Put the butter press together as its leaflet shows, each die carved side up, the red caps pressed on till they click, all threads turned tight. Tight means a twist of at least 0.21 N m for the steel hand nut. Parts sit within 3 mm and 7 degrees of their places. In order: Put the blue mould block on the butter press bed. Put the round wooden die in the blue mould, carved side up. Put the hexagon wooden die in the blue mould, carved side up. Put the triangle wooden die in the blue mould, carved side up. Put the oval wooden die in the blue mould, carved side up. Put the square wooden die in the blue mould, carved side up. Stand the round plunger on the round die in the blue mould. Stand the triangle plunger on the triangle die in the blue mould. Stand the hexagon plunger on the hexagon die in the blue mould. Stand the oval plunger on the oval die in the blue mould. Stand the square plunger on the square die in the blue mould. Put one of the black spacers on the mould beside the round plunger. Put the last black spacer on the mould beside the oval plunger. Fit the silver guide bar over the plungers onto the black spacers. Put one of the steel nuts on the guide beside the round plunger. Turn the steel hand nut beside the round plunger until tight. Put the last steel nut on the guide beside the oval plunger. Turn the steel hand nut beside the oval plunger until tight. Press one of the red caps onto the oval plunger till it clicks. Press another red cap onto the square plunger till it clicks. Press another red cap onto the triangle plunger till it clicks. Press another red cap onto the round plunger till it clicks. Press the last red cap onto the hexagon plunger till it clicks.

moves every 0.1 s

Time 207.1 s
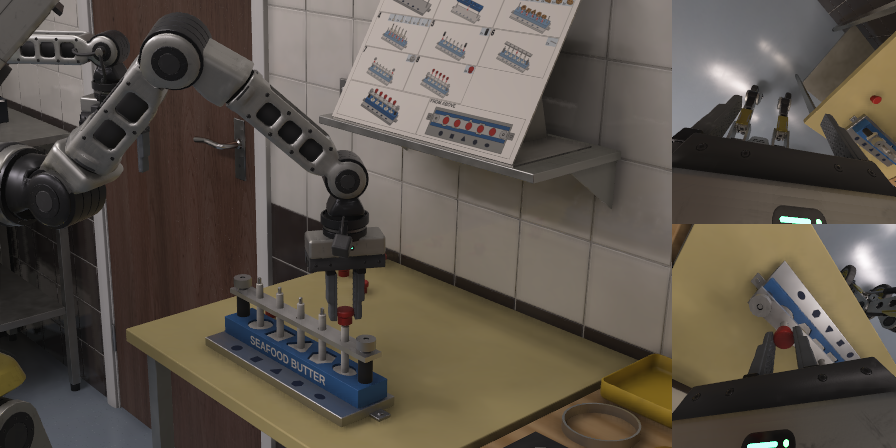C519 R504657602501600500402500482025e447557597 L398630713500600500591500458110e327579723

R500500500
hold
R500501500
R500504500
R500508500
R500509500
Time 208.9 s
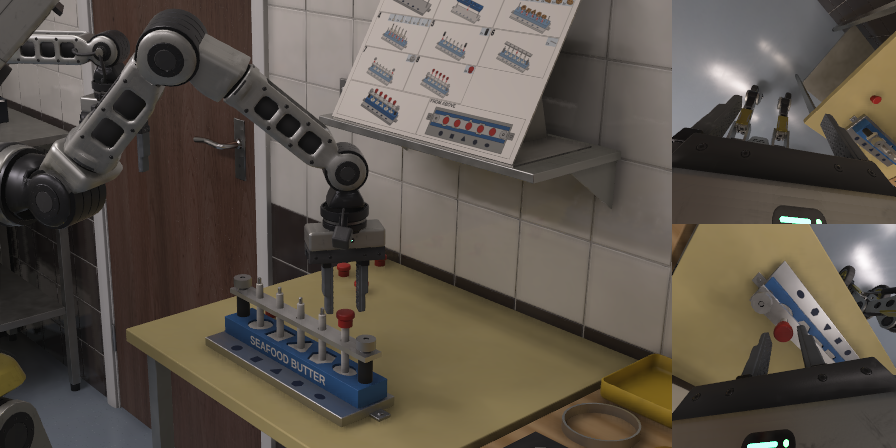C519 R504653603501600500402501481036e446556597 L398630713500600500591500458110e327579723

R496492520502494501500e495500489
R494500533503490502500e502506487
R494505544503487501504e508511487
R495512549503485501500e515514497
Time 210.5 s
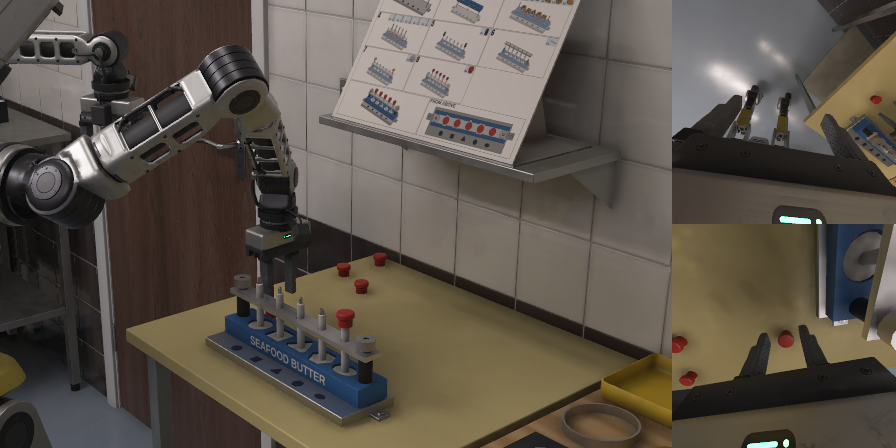C519 R474678674500600500428500430040e463572622 L398631713500600500591500458110e327579723

R484507520500498500500e505511513
R492503510e503506506
R498501503e501502501
Re500501499
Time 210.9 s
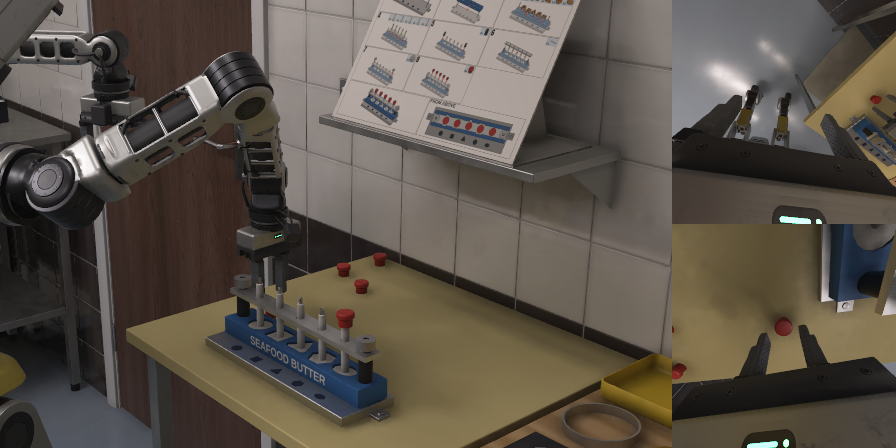C519 R471680678500600500429500429040e464575625 L398630713500600500591500458110e327578723

hold
R500501499
R500509499
R501517499
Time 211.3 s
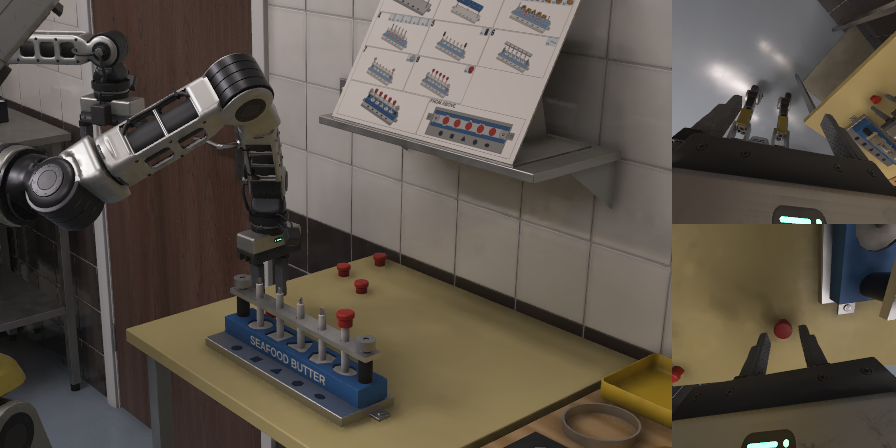C519 R471681677500600500429500429040e465576626 L398630713500600500591500458110e327579723

R501518500
R500516500
R500509500
R500503500
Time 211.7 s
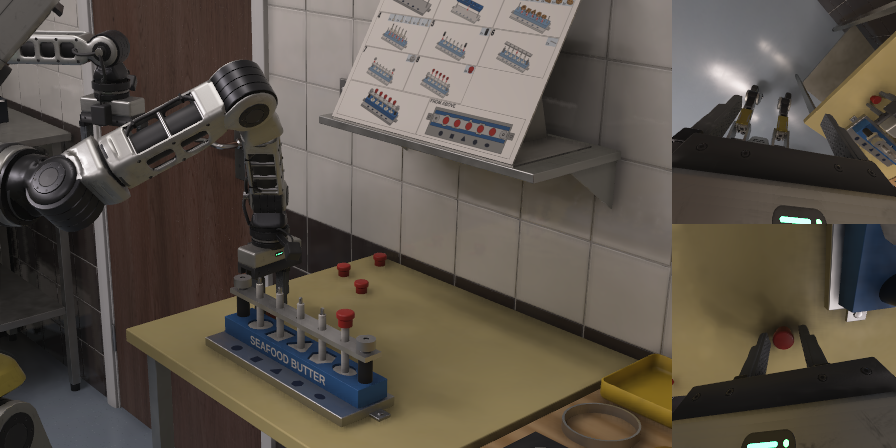C519 R471688677500600500429500429040e466579629 L398630713500600500591500458110e327579723

hold
R500500500500500500460
hold
hold
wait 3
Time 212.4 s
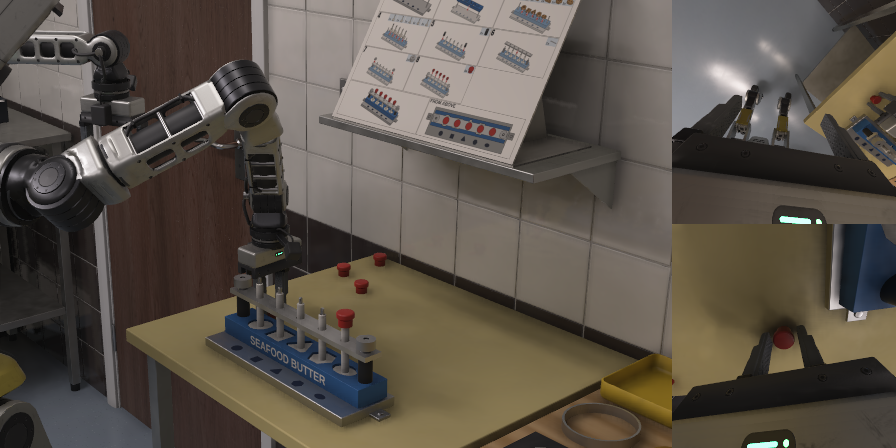C519 R471688677500600501429500429026e466579629 L398630713500600500591500458110e327579723

hold
hold
R500499499
R500492497
R502483493500499500500
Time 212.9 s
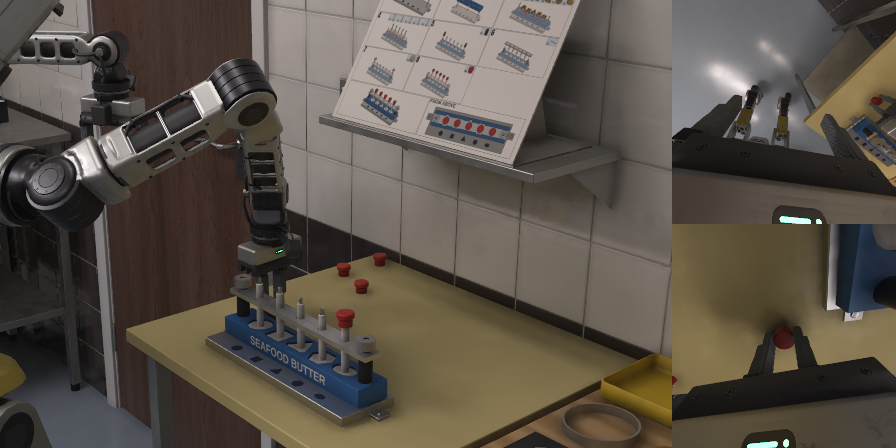C519 R471687677500600501429500429026e465578628 L398631713500600500591500458110e327579723

R505476485500498500500
R507472475501498500500
R508468469501498500500
R508466466501498501500
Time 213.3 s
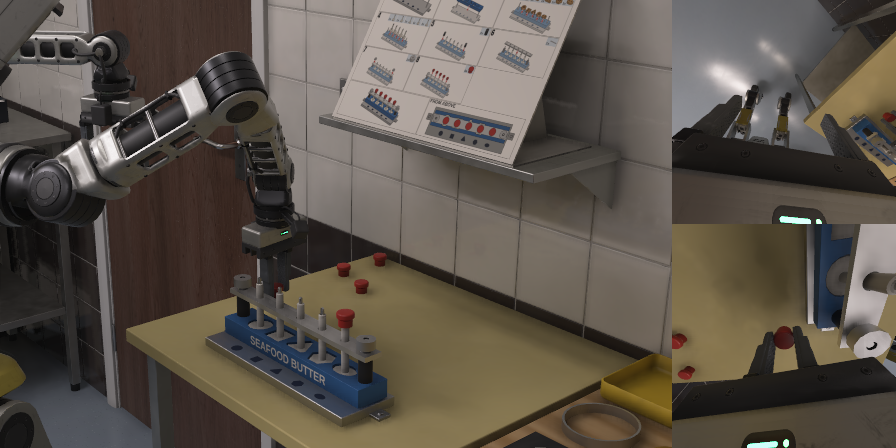C519 R474674667500600502431502427025e464573612 L398630713500600500591500458110e327579723

R508466465501497501500
R508466465501497501500
R507466465501496500500
R505468465500495500500
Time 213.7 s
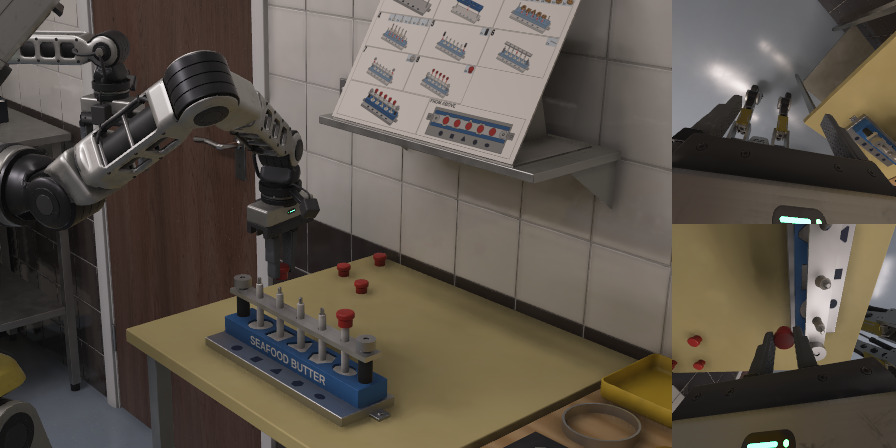C519 R478658651499600506436504423025e456569591 L398630713500600500591500458110e327579723

R502475465498494500500
R500484466497494499500
R500493468496495499500
R500499471496497499500
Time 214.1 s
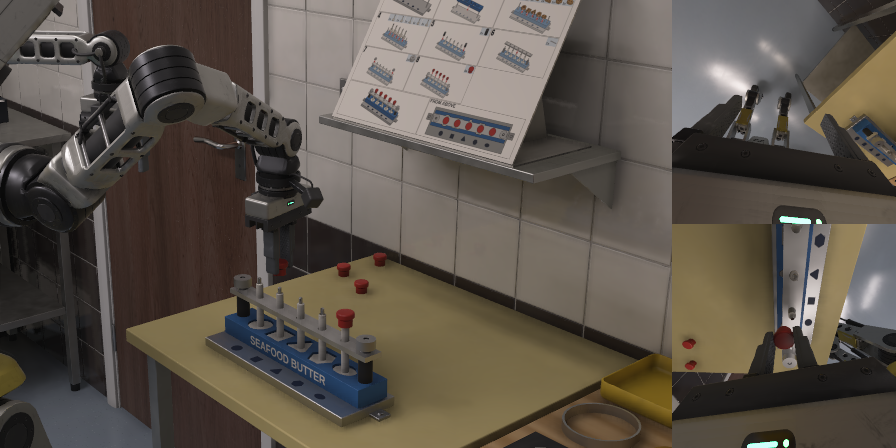C519 R478652638500600502442502419025e446566580 L398630713500600500591500458110e327579723

R501504481
R501508491
hold
R500502500
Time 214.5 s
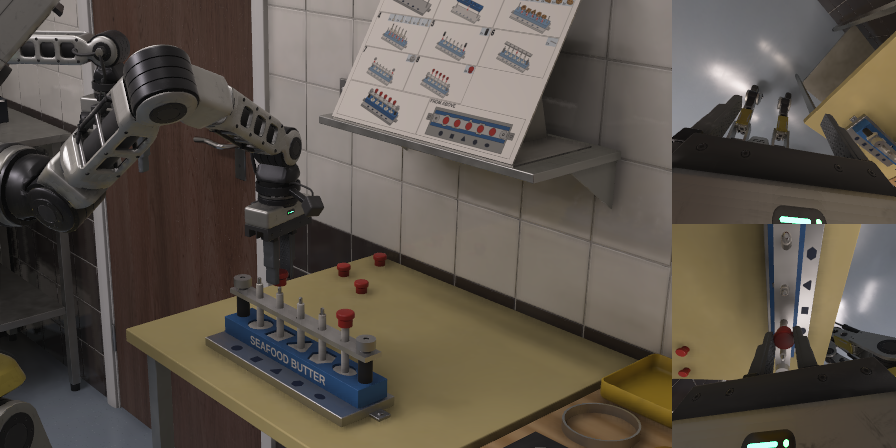C519 R478654633500600500443500418025e444565578 L398630713500600500591500458110e327579723

hold
hold
R500502501
R500504501
R500506500
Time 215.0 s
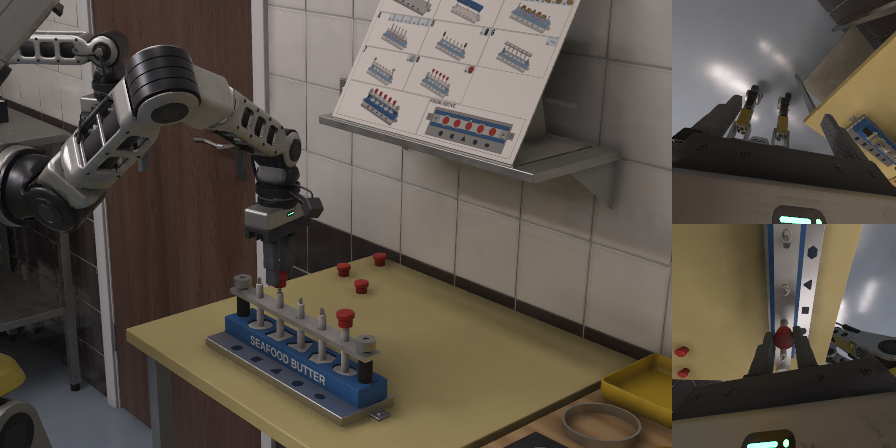C519 R478655633500600500443500418025e445565579 L398630713500600500591500458110e327579723

R500507500
R500505500
hold
hold
hold
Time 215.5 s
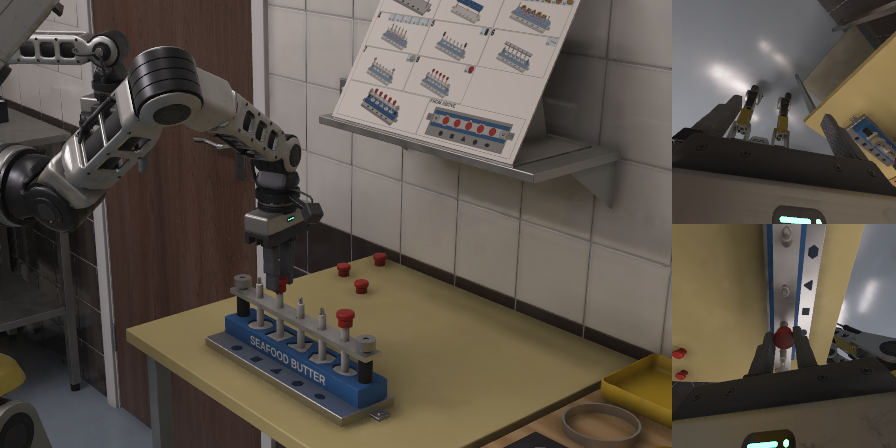C519 R478657633500600500443500418025e446566579 L398630713500600500591500458110e327579723

R500503500
R500508500
R500510500
R500511500
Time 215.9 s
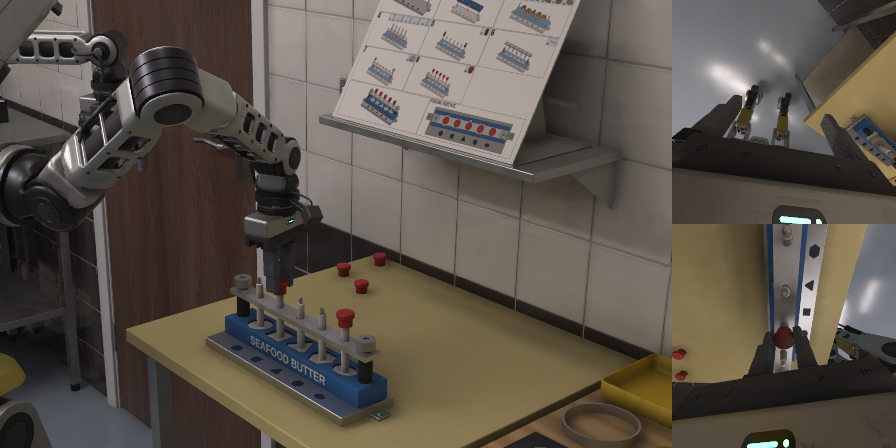C519 R478658633501600501442501418025e446566579 L398630713500600500591500458110e327579723

R500512499
hold
R500511499
hold
R500510499
R500504499499499501500
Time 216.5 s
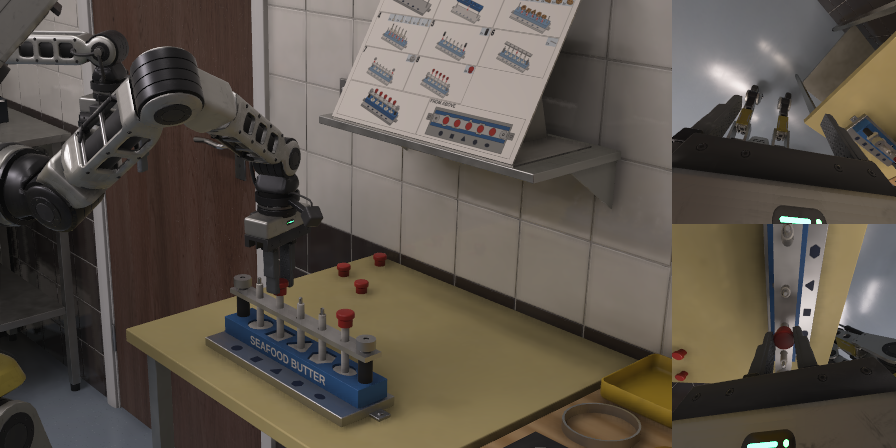C519 R478658633501600501443501418025e447566580 L398631713500600500591500458110e327579723

R500499499499499501511
R500498499
hold
hold
